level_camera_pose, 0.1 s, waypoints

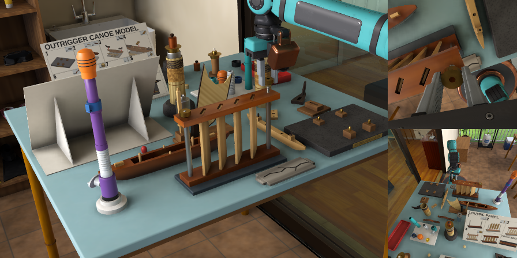R 168 482 1269, 0 100 0, 94 0 35, 29. Camera 724, -3 44 90, 100 7 0
R542621567500600500594500535029

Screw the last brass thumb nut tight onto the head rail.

R542623567500600500593500537000
